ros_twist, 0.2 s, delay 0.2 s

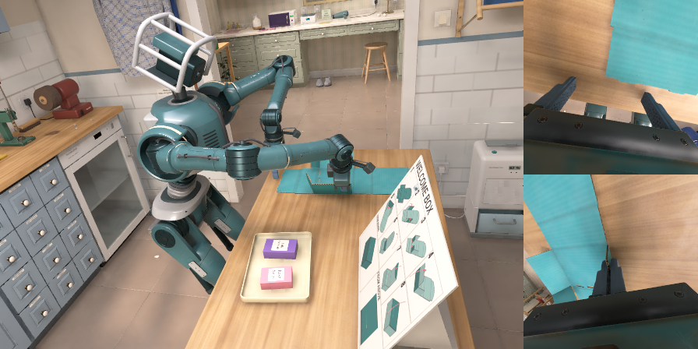R 558 -52 921, -1 42 -91, 1 -91 -42, 3. L 298 118 899, 1 0 -100, 0 -100 0, 110. Base. Camera 658 -1138 1607, -29 83 -49, 96 25 -15

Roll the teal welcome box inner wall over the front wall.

right_twist: {linear: {x: 0.013, y: 0.001, z: 0.008}, angular: {x: -0.03, y: 0.36, z: -0.03}}
right_gripper: {position: 0.000}
left_twist: {linear: {x: 0.000, y: 0.000, z: 0.000}, angular: {x: 0.00, y: 0.00, z: 0.00}}
left_gripper: {position: 0.110}
cmd_vel: {linear: {x: 0.000, y: 0.000}, angular: {z: 0.00}}
